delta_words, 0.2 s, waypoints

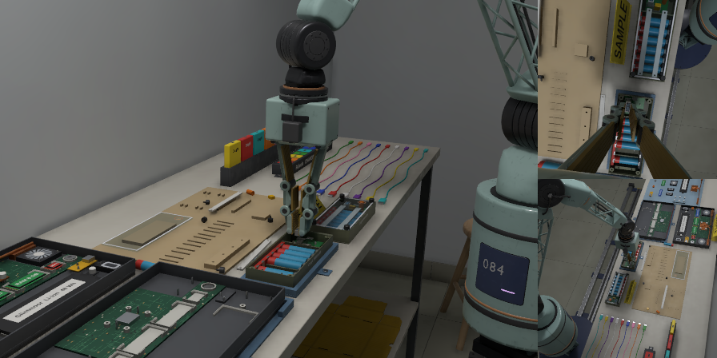R 66 418 1152, 0 100 -1, 92 0 -40, 11. Base. Camera 1299, 1 28 96, 100 -2 0

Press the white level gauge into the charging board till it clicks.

R down 3 tipaway 0 close 10 B500500500
